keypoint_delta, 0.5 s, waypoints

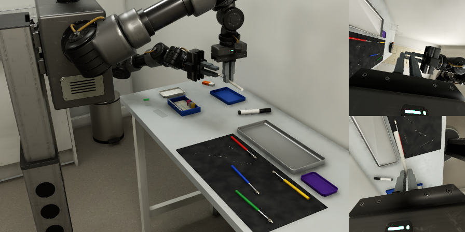R 167 513 1277, 0 100 0, -91 0 -40, 7. L 130 522 1369, 69 2 -72, 1 -100 -2, 14. Camera 751, -1 45 89, 100 3 0

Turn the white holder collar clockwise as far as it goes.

R500500499493500498506500504 L511497499489508489480507484
